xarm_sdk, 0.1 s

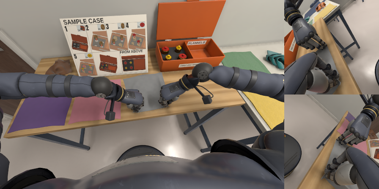R 355 -164 873, 0 3 -100, -5 100 3, 0, tips 14 39 125, 24 48 125, 8 51 126, -10 40 61, -21 39 55. L 350 -14 873, 0 -3 -100, -5 100 -3, 0, tips 13 -37 125, 25 -45 124, 7 -49 126, -10 -40 62, -21 -39 55. Base. Head -8 58. Camera 120 -10 1374, 52 -7 -85, -14 -99 0
right.set_servo_cartesian([355.3, -163.6, 873.2, 178.0, 0.0, -177.2])
right.set_gripper_position(0)
right.move_thumb(14.4, 39.4, 125.4)
right.move_index(23.8, 48.0, 125.0)
right.move_middle(8.4, 51.4, 125.9)
right.move_ring(-9.5, 40.0, 60.7)
right.move_little(-20.5, 39.3, 54.6)
left.set_servo_cartesian([349.6, -13.9, 872.6, -178.2, -0.1, -177.2])
left.set_gripper_position(0)
left.move_thumb(13.5, -37.1, 124.8)
left.move_index(24.9, -45.3, 124.0)
left.move_middle(7.2, -49.0, 126.0)
left.move_ring(-9.7, -40.2, 61.7)
left.move_little(-20.8, -39.4, 55.4)
base.move(0.0, 0.0, 0.0)
head.move(-7.9, 58.0)

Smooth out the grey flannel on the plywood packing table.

right.set_servo_cartesian([344.4, -163.3, 882.0, 178.5, -0.1, -177.2])
right.move_thumb(19.0, 72.1, 110.0)
right.move_index(19.2, 33.5, 118.5)
right.move_middle(4.5, 37.1, 117.6)
right.move_ring(-9.6, 40.1, 58.3)
right.move_little(-20.5, 39.3, 52.6)
left.set_servo_cartesian([340.7, -13.5, 881.5, -178.7, 0.0, -177.2])
left.move_thumb(18.1, -68.2, 110.5)
left.move_index(18.4, -33.9, 118.9)
left.move_middle(3.8, -33.6, 116.3)
left.move_ring(-9.7, -40.2, 58.7)
left.move_little(-20.8, -39.4, 53.4)
